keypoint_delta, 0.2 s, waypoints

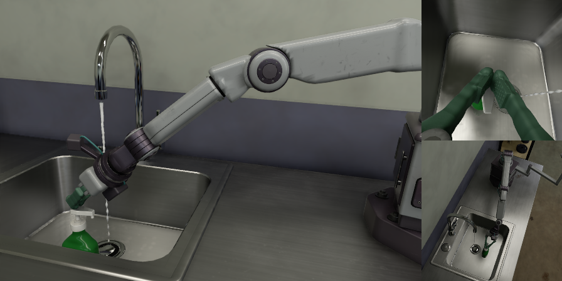R -260 322 594, -68 67 29, 38 -1 92, 0. Camera 336, 1 29 96, 100 -5 0

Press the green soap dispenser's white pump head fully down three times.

R502519501498502494502502503
